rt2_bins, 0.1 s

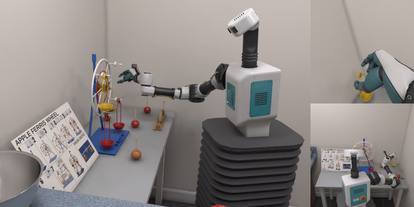R 538 -672 252, 81 -36 -47, -19 -91 37, 30, tips 15 15 124, 15 78 126, 6 43 74, -10 40 66, -21 39 60. Base. Camera 645 1138 738, -17 -93 -34, -98 17 4

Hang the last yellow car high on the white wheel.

0 128 128 128 128 128 128 174 128 128 128 128 128 128 128 128 128 128 128 128 128 128 128 137 125 128
